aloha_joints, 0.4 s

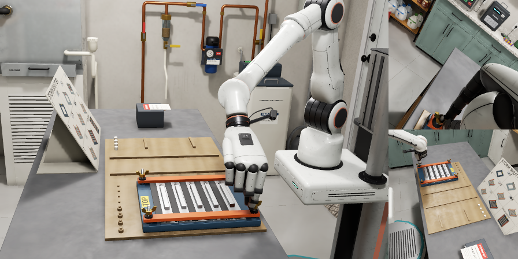R joints -28 10 118 41 53 -113, 434 365 79, 0 7 -100, 0 100 7, 0, tips 22 57 177, 24 76 178, 9 64 89, -15 60 80, -31 60 72. Torso joints 475. Base. Camera 796 1361 645, -19 -92 -34, -98 18 5
[-0.495, 0.169, 2.052, 0.709, 0.921, -1.972, 0.00, 0.022, 0.057, 0.177, 0.024, 0.076, 0.178, 0.009, 0.064, 0.089, -0.015, 0.060, 0.080, -0.031, 0.060, 0.072, 0.475, 0.000, 0.000, 0.000]

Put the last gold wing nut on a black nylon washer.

[-0.495, 0.174, 2.054, 0.718, 0.915, -1.981, 0.00, 0.022, 0.054, 0.177, 0.024, 0.078, 0.178, 0.009, 0.063, 0.089, -0.015, 0.061, 0.080, -0.031, 0.059, 0.073, 0.475, 0.000, 0.000, 0.000]
